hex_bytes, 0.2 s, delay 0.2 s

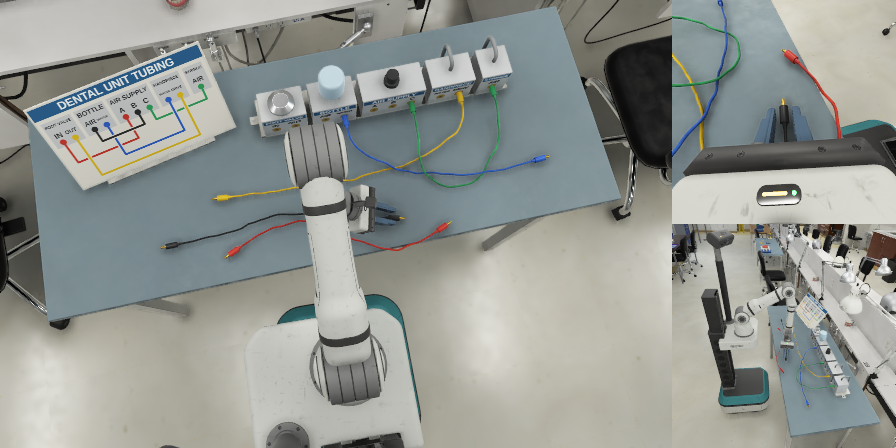R 138 1341 317, 78 62 -3, -3 0 -100, 23. Base. Camera 1367, 0 98 22, 100 0 0

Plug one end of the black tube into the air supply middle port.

7FA802809800800800CDB800800800
